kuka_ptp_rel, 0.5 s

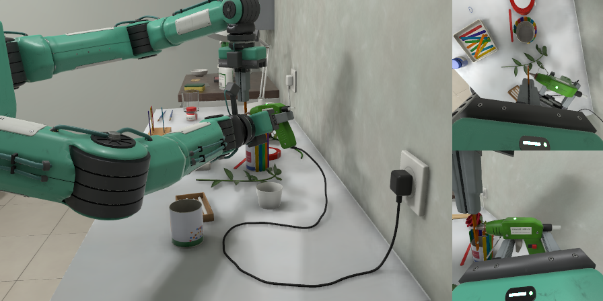R joints 76 4 -92 75 157 26 80, 735 241 181, 68 73 -3, 69 -62 37, 55. L joints 95 45 -82 87 93 -101 -81, 653 294 229, 0 0 -100, 84 -55 0, 1. Torso joints 525. Base. Camera 636 -801 438, -3 95 -30, 100 2 -4

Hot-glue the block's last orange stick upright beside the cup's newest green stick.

R: PTP_REL {A1 -0.05, A2 -0.04, A3 0.00, A4 -0.05, A5 -0.04, A6 -0.01, A7 -0.01}
R: GRIP(55.3)
L: PTP_REL {A1 0.35, A2 6.21, A3 -1.02, A4 2.59, A5 0.42, A6 0.36, A7 1.88}
L: GRIP(0.4)
